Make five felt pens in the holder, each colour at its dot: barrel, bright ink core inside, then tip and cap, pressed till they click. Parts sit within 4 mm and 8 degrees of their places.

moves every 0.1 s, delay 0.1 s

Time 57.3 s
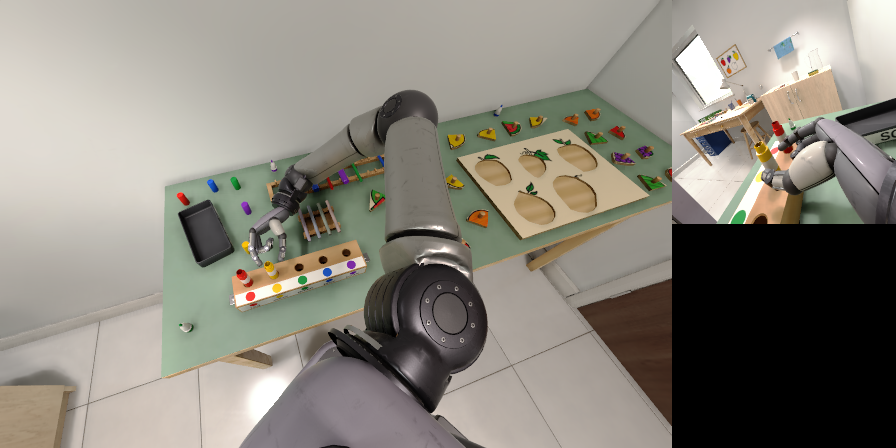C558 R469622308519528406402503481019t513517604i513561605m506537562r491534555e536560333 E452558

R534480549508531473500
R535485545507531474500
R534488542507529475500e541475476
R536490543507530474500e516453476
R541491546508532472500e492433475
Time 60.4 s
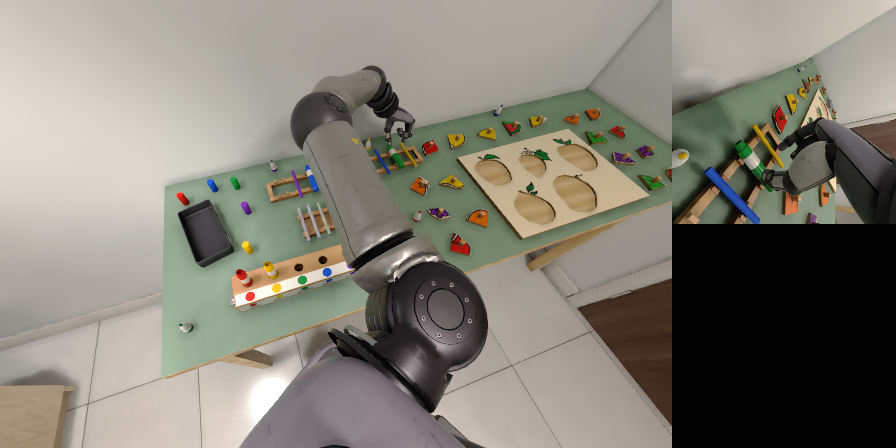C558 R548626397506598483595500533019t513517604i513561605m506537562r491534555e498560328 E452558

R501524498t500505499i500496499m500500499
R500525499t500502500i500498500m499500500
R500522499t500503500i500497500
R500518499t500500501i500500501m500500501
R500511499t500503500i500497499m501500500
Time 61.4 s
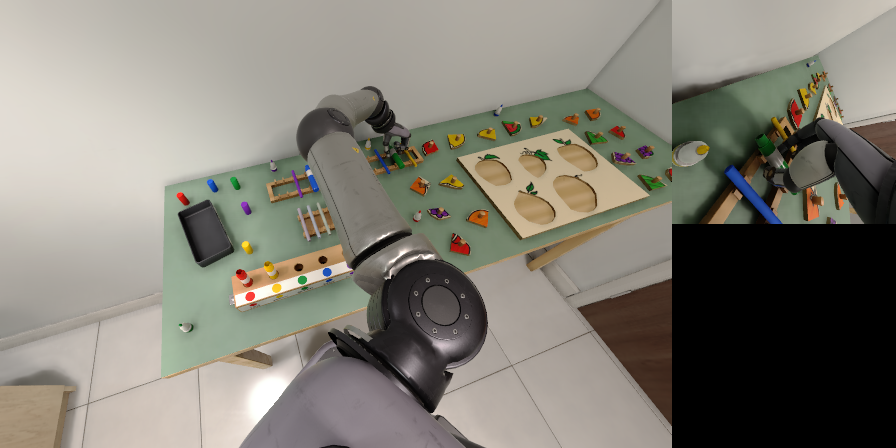C558 R548638397506598483595500533010t513523604i513555605m505537562r491534555e499567329 E452558

Rt500504500i500495500
Rt500499500i501495500
Ri500496500
Rt500505499i500496499
Rt501509498i501495498m501500497r500500498
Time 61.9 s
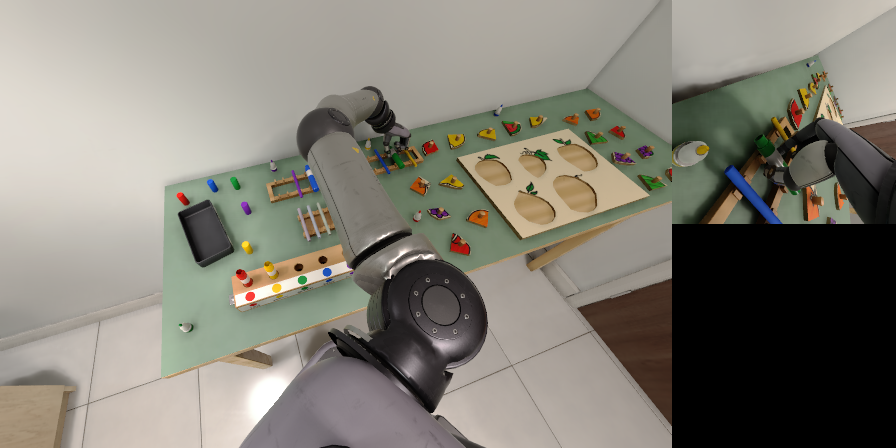C558 R548638397506598483595500533008t513523605i513551606m505537562r491534555e499567329 E452558

Ri501496498
Rt501509498i501494498r501500498
Rm500500497r501500498
Rt500507498r500500498
Ri501493498m500500497r500500498
hold
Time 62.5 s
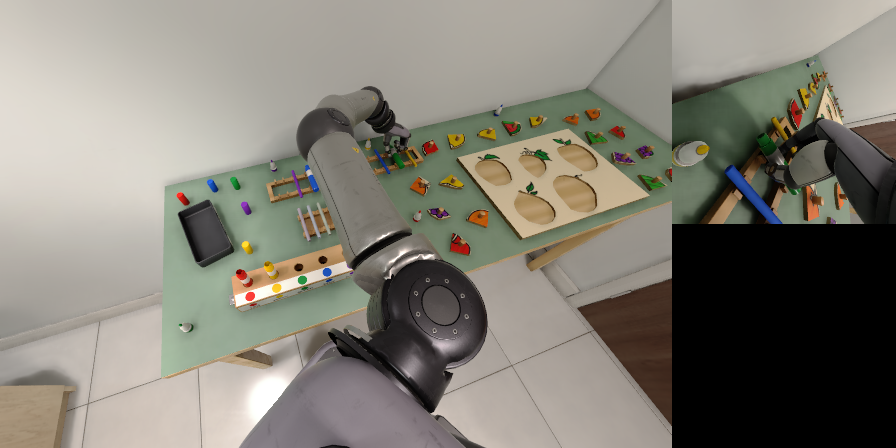C558 R548638397506598483595500533006t513526604i513551605m506537556r492534551e499567329 E452558

Rm500500498r500501498
hold
hold
R500498499
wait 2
R500487498
R499475497500499500500
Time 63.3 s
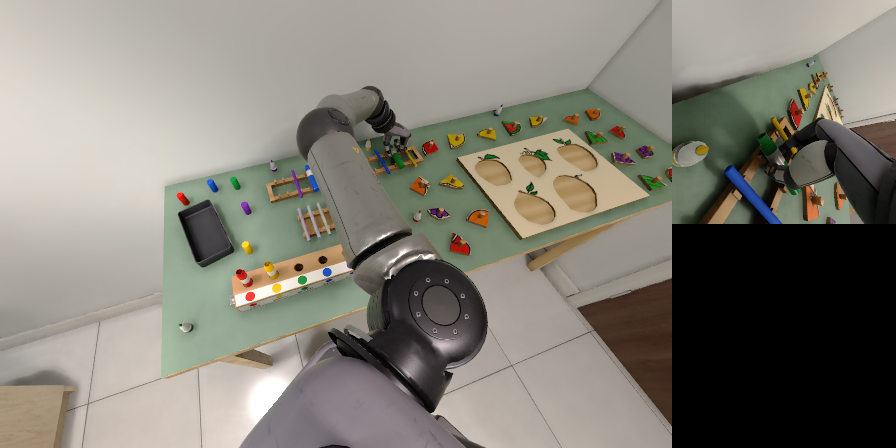C558 R548637397506598483595500533006t513526604i513551605m506537555r492535549e499567329 E452558

R496459493500495504500
R492448487500490509500
R486444477499483517500
R480446466499477523500
R474454456498472527500
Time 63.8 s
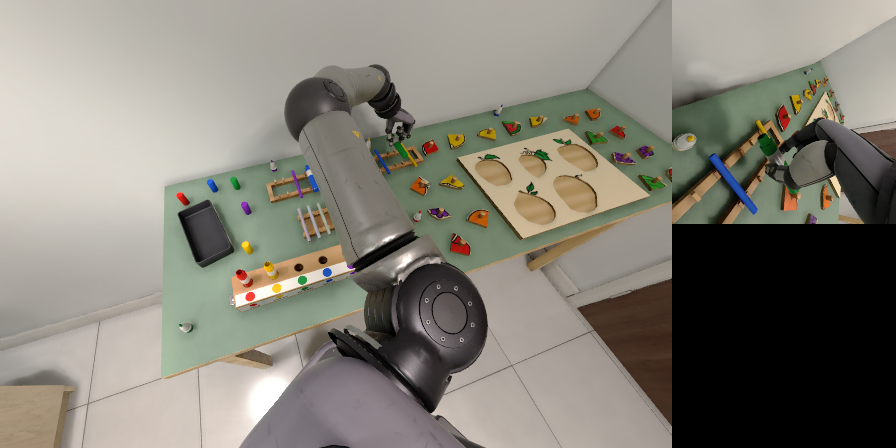C558 R545620393496598483589511544005t512526604i513551605m506537555r492535549e498544323 E452558

R469463450499470530500
R466471446498468531500
R463478445498468532500
R462483443498467532500e569456460
R460487443498467532500e562471466
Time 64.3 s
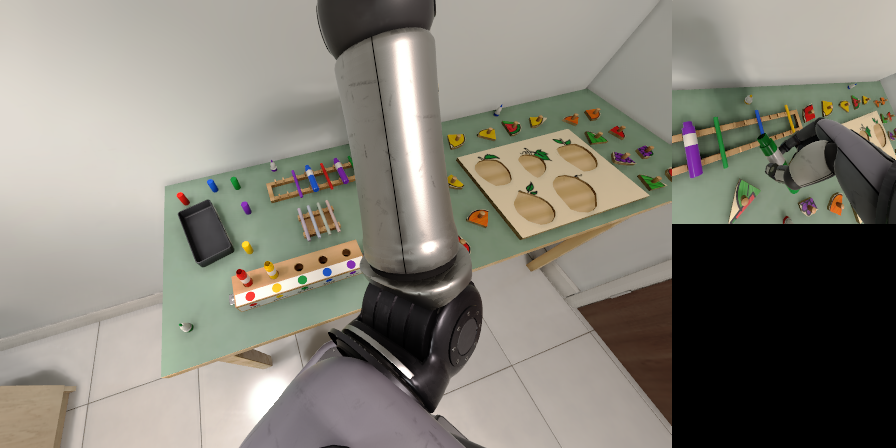C558 R531607373466590473552542574005t512526604i513551605m506537555r492535549e519514306 E452558

R460490443498467532500e552483473
R459493443498468532500e541492482
R459496443498468532500e527498491
R459499443498468532500e517502500
R458501443498468532500e513507509
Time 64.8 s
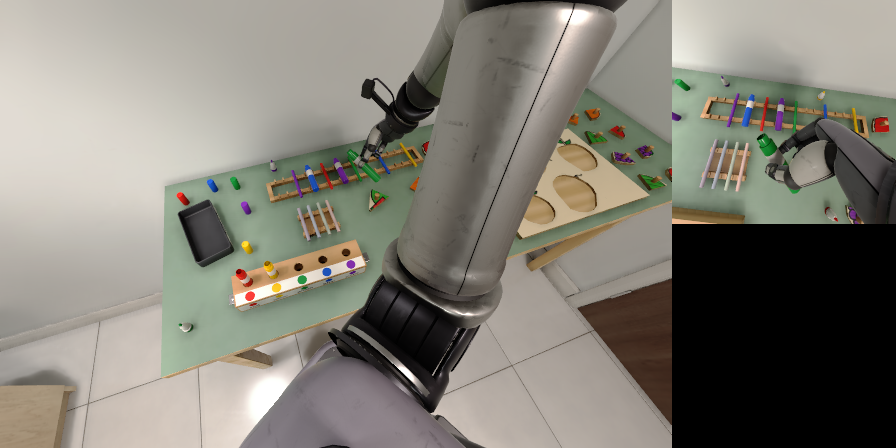C558 R514603349447569451493554584005t512526604i513551605m506537555r492535549e534509298 E452558

R458503444498468533500t502507499e511511516
R458505444498467533500e506516524
R458507444498467533500e498522532
R458511444498466533500e489528539
R458515445498467533500e490536544
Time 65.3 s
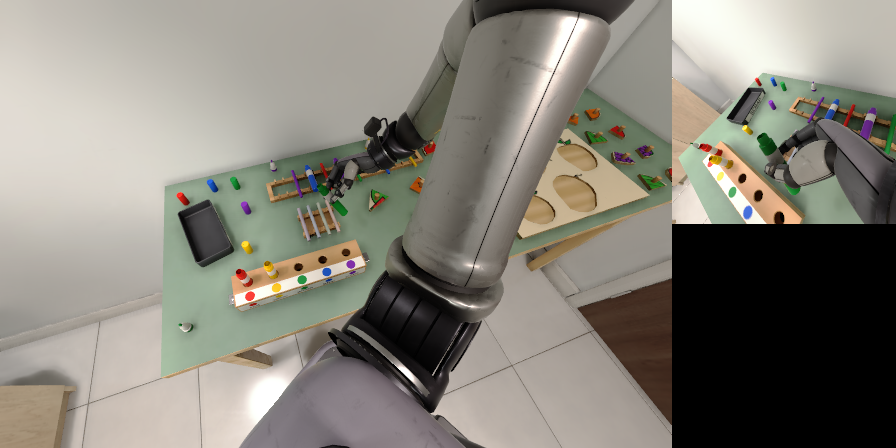C558 R497604325451544425436539566006t513526605i513551605m506537555r492535549e536516307 E452558

R461519449498467533500e497547548
R465523455498470531500e504555547
R474525467499476525500e507554540
R483525478499484517500e510548529
R491518489500492509500e509532517
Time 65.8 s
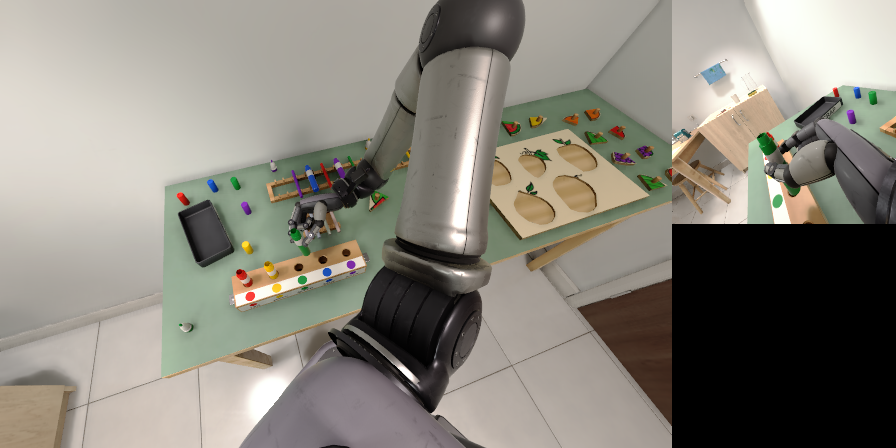C558 R483612306472525407405506530006t514526605i513551605m506537555r492535549e536535324 E452558

hold
R499503498
hold
Rt500507498
hold
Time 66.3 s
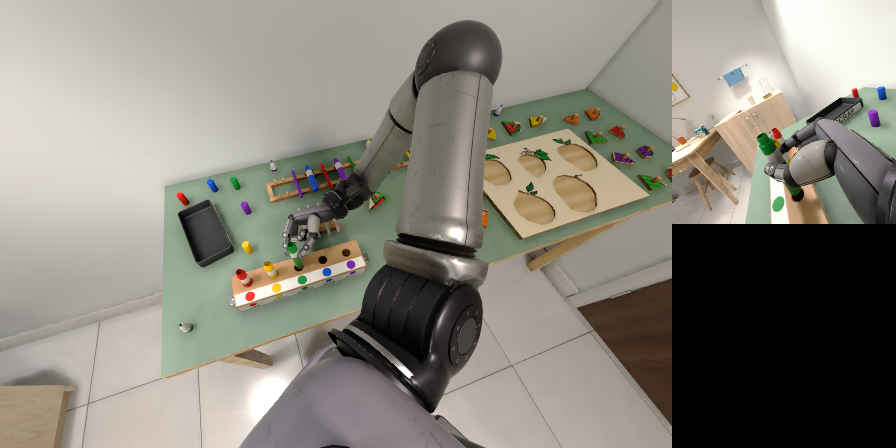C558 R482616305475524406403501526006t514526605i513551605m506537555r492535549e538539326 E452558

hold
hold
R499500499
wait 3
R500503499498500501500
R500506498497500502500
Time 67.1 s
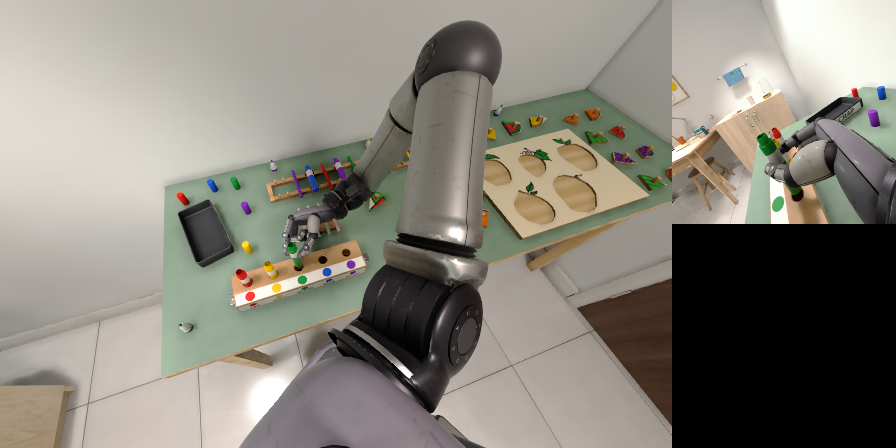C558 R482616305475524406403501526005t513526605i513551605m506537555r492535549e538540326 E452558

R500508498497500503500
R500508498
R500509499
R500508499
R500506499
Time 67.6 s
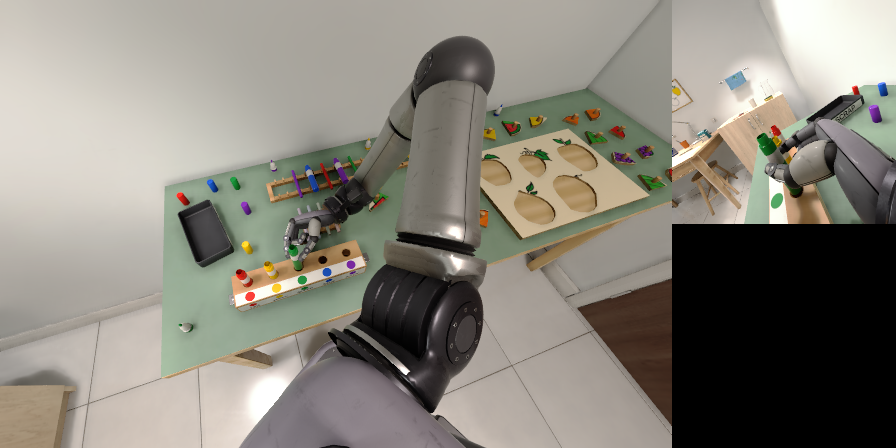C558 R482619304474520405403499526005t513526605i513551605m506537555r492535549e539545328 E452558

hold
hold
hold
R499505499503500499500
R499510499506500498500
R499513499508500497500
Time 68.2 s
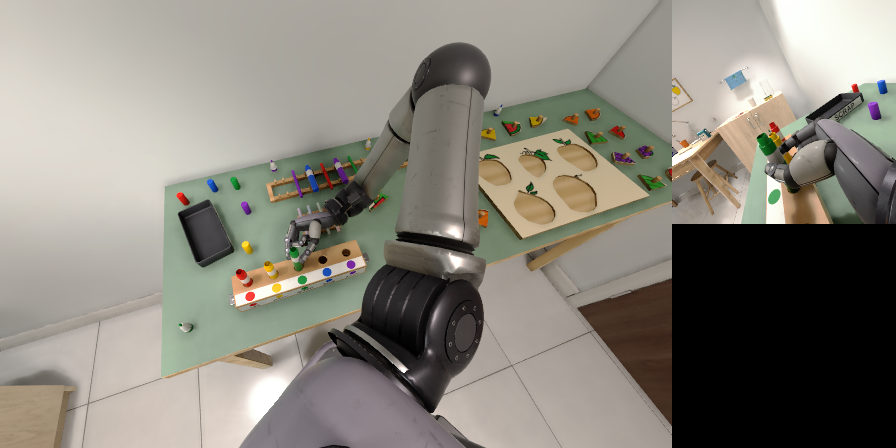C558 R482621304474521406403499526005t513526605i513551605m506537555r492535549e539546329 E452558

R500513499509500497500
R500512499509500498500
R500510499508500498500
R499507500
R499503500503500499500
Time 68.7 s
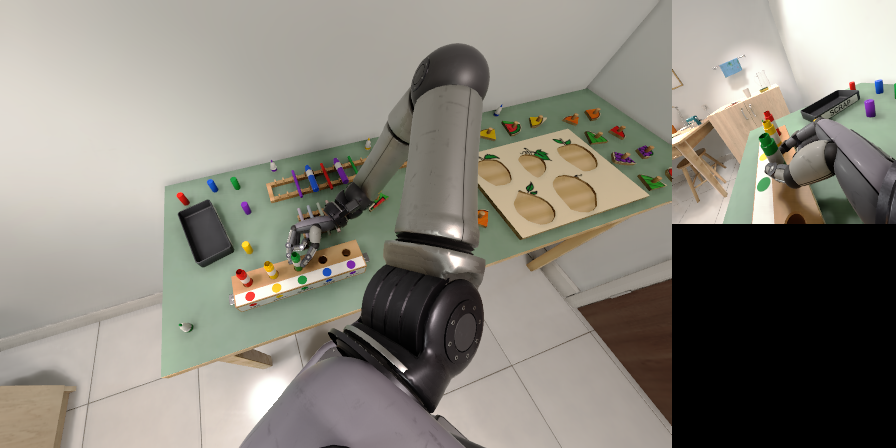C558 R482627304475533409403499526005t513526605i513551605m506537555r492535549e539546329 E452558

hold
R500500499
hold
hold
Rt500503499i501496499
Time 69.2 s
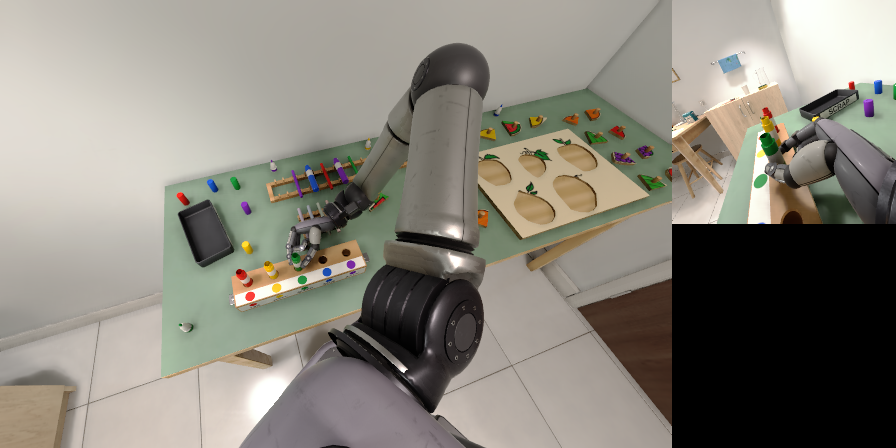C558 R482627304476534409403499526005t513526605i513551605m506537555r492535549e539546329 E452558

Rt500499500i500499500
Rt500499500i500502500
Rt500498500i499503500
Rt500497500i500504500
Rt500495500i500505500m500500502r500500502
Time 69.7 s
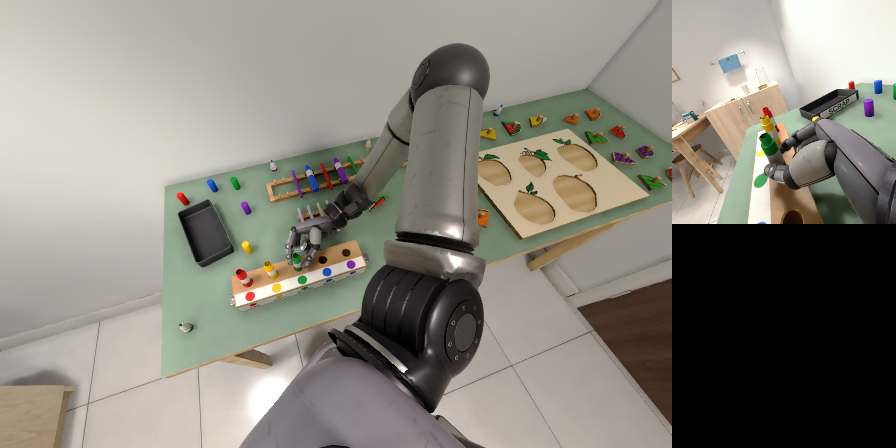C558 R482627304476534409403499526009t513523605i513554605m506537555r492535549e539546329 E452558

Rt500497500i500504500m500499503r500499504
Rm500500505r500499504
Rm500500505r500499504
hold
R500495503t500497500i500503500
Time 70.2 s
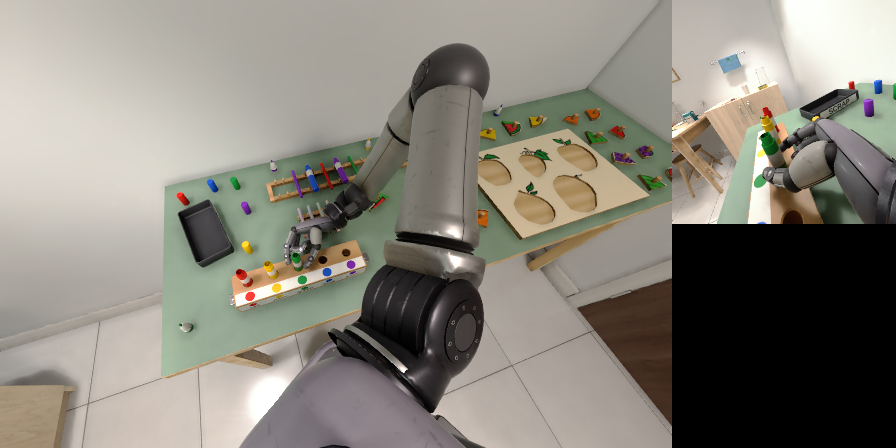C558 R482627304476534409403499526014t513520605i513558606m506536561r492534554e539546329 E452558

R502487510
R504480520500505495500m499500501
R505476529500514487500
R505477535501523478500e490451475
R505480539501530471500e482447469
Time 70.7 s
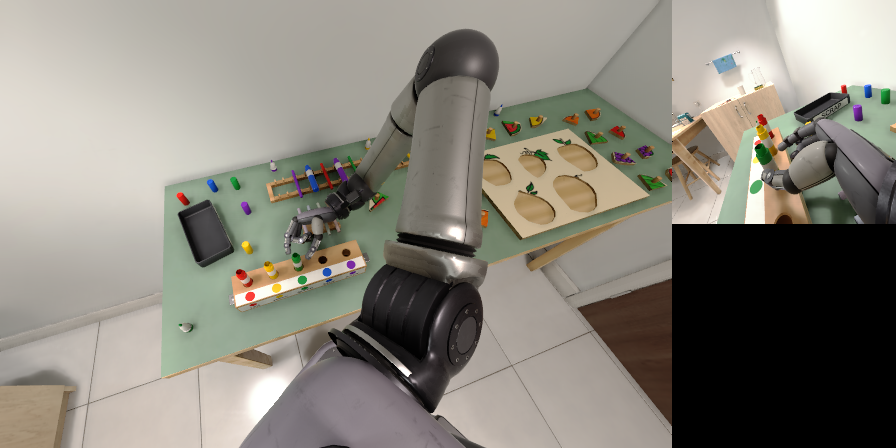C558 R483622311471536411406507533019t513517605i513561606m505536562r492534555e538536324 E452558

R505484541501533468500
R504488543501534467500
R503490543502534467500
R502492542502534467500
R501493541502535467500
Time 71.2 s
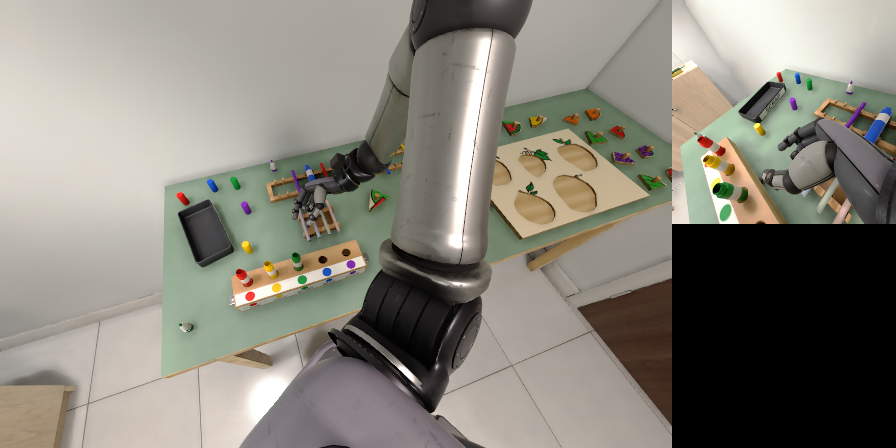C558 R485617329455555429441541570019t513517605i513561606m505536562r492534555e525517310 E452558

R500495541502535467500
R500497541501535466500e418497465
R499498541501535466500e410512466
R498499541501535466500e407529467
R496500540502534467500
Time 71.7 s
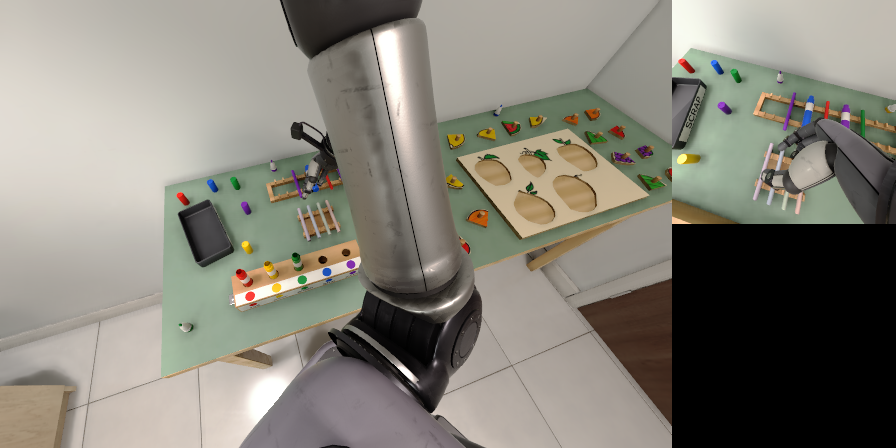C558 R486616347458577452504554584019t513517605i513561606m505536562r492534555e493517297 E452558

R496501539502534467500e427551480
R495503538502534467500e444553491
R495505537502535467500e460553503
R496507537502535466500e472555515
R497509536503535466500e481560524
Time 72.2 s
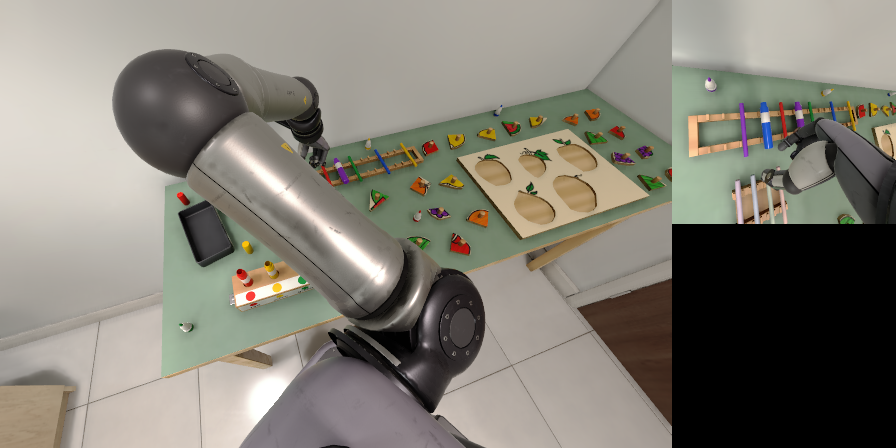C558 R485618363479593468563537568019t513517605i513561606m505536562r492534555e471538294 E452558

R497513533503534467500e490565531
R498516527503529472500e498564533
R498518519502522478500e505554530
R499516510502514486500e506537521
R500510504e505518512
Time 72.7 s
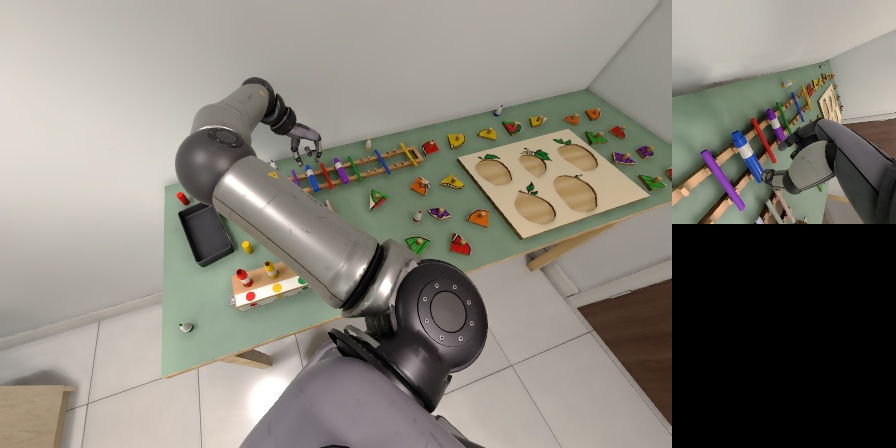C558 R485624375506596473593504536019t513517605i513561606m505536562r492534555e470561306 E452558

hold
hold
hold
hold
R499508499
R499517499t500501500i500499500
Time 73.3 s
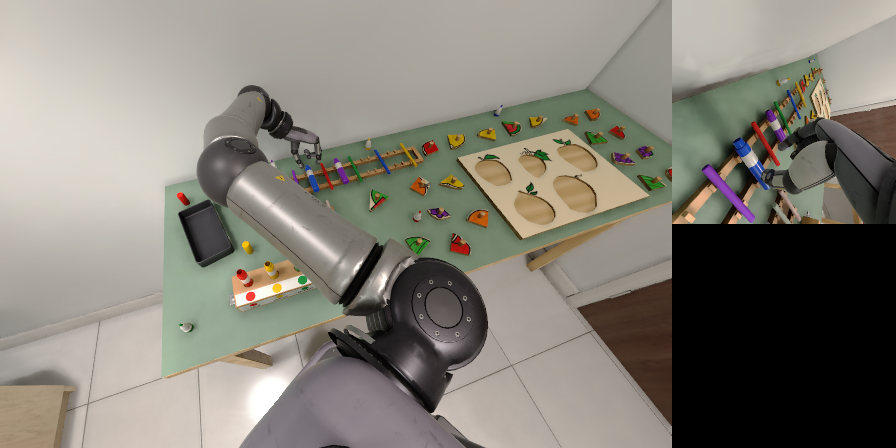C558 R485626376509596474595500532019t513517605i513561606m505536562r492534555e470562307 E452558

R499524498500499500500t500506499i500495499m500500499
R500525499t500503500i500497500m501500500
R500522499t500504499i500496499
R500518499t500499500i500501500m500500501
R500512499
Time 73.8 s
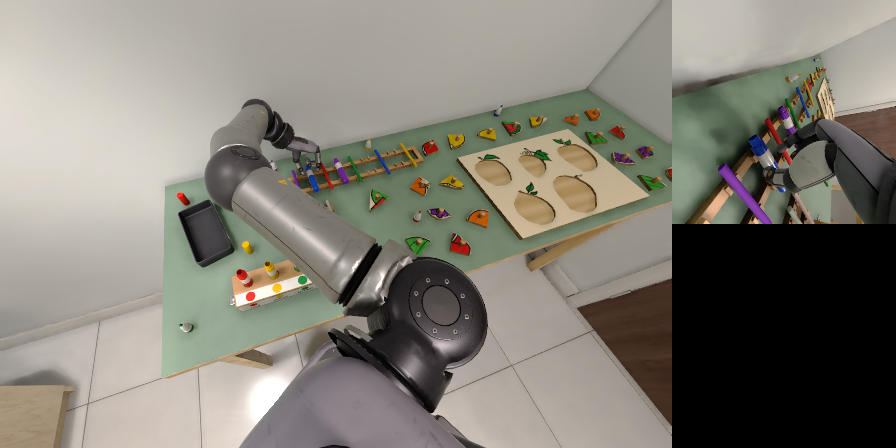C558 R485635376509596474594500533012t513522604i513557605m506536562r492534555e471568308 E452558

hold
R500501499i499500500
Rt500503500i499497500
Rt500504500i500496500
Ri500496500
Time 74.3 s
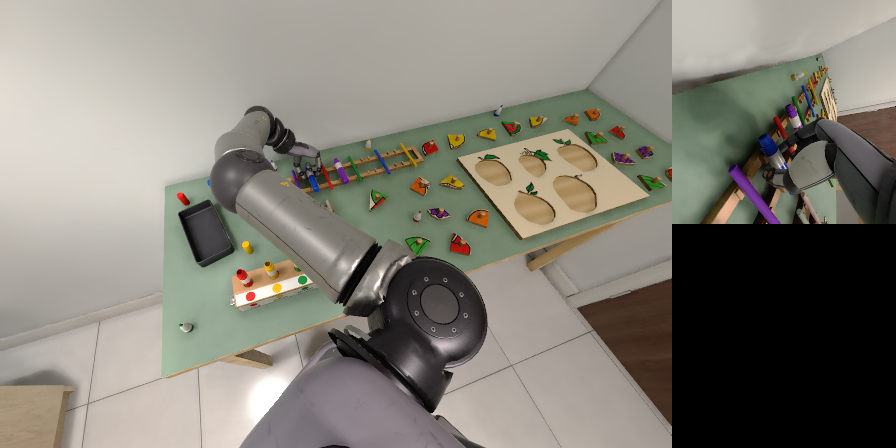C558 R485638376509596474594500533013t513521604i513557605m505536563r492534555e471569309 E452558

Rt500503500i500496500
Rt500503500i500496500
Ri500496500
Rt500499500i501495500
Rt500502499i500497499m500500499
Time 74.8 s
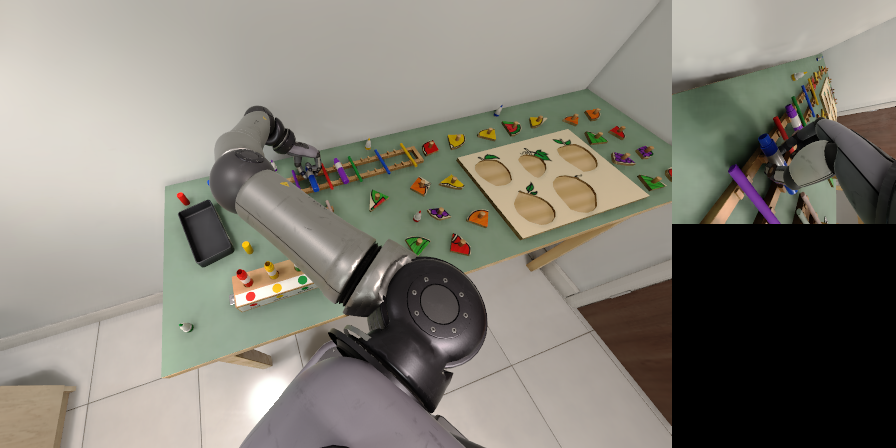C558 R485638376509596474594500533007t513525604i513553606m505536563r492534555e471569309 E452558

Rt500506498i501495498m500500497r500500498
Rt500508498
Ri501495499m500500497r500500497
Rt501506499m500500497
Rr500500498
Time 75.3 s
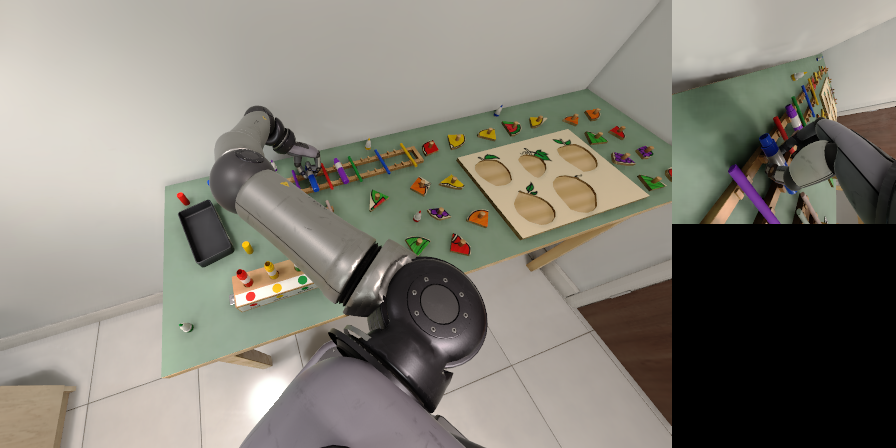C558 R485638376509596474594500533006t513526604i513552605m505537559r492534553e471569309 E452558

Rm500500497r500500498
hold
hold
Rm500501499r500501499
hold
R500498498
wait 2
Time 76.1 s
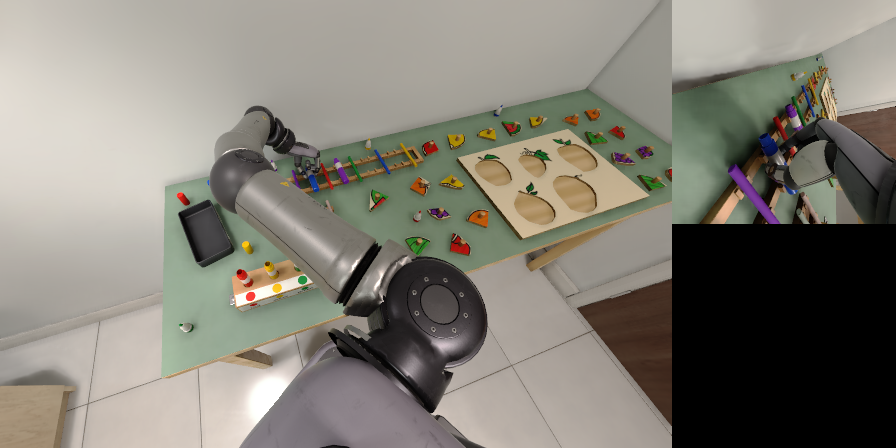C558 R485638376509596474594500533006t513526604i513552605m505538555r492535550e471569308 E452558

hold
R500488499
R501476498499499501500
R502460494498494506500
R503451489496487512500
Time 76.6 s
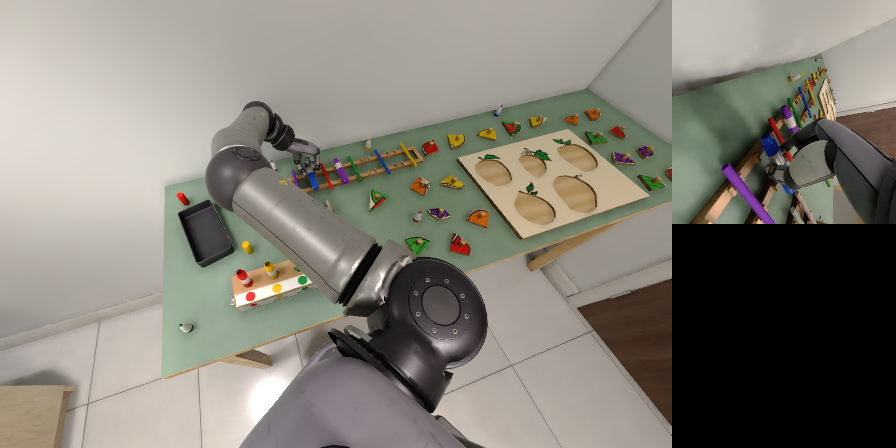C558 R485632376508596473594502534006t513526604i513552605m505538555r492535550e470564307 E452558

R505449481494479519500e497437472
R506453475492472525500e506429471
R507462469491468528500
R508470467491466530500
R509477465490466530500
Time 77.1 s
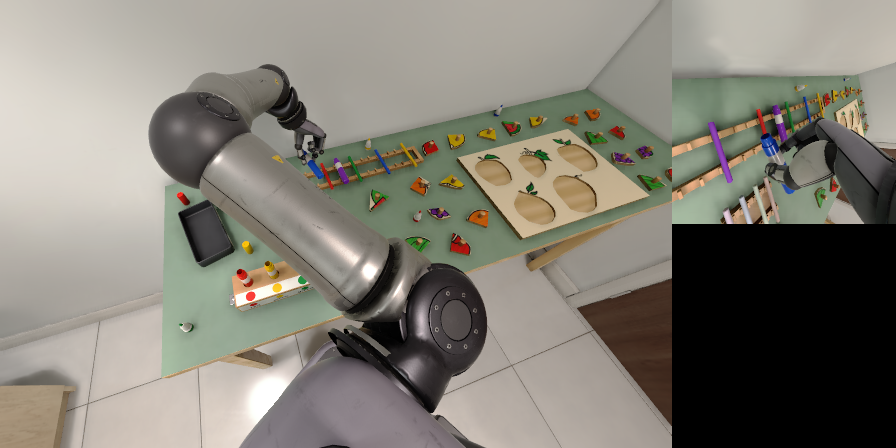C558 R487614366488592463570534563006t513526604i513552605m505538555r492535550e473537297 E452558

R508482464490466530500
R507486463490466530500
R506489463490466531500
R506492462490466531500
R505493462490466531500
